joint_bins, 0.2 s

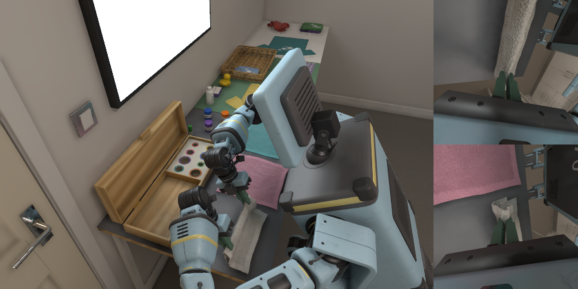R joints 137 6 -95 94 -48 88 -5, 356 47 75, -51 0 -86, -86 0 51, 5. L joints 128 54 -84 119 124 -107 -18, 359 237 74, -50 0 -87, -87 -1 50, 5. Torso joints 261. Base. Camera 207 698 899, 28 -71 -64, -93 -36 -2

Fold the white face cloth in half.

122 128 126 119 126 130 120 16 123 124 126 118 124 126 121 15 128 128 128 128
